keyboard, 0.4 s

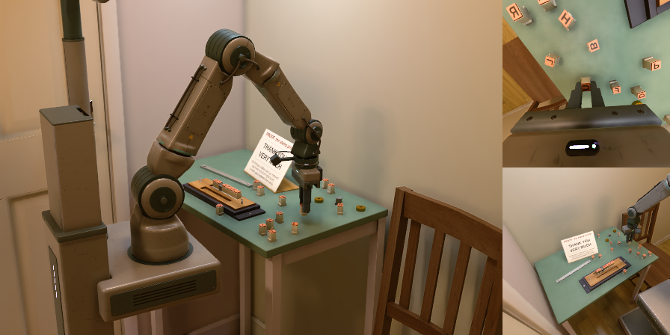R 149 793 1862, 0 100 0, -25 0 97, 15. Base. Camera 843, 0 34 94, 100 0 0

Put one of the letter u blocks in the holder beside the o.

> a25 r20 w21 q10 x3
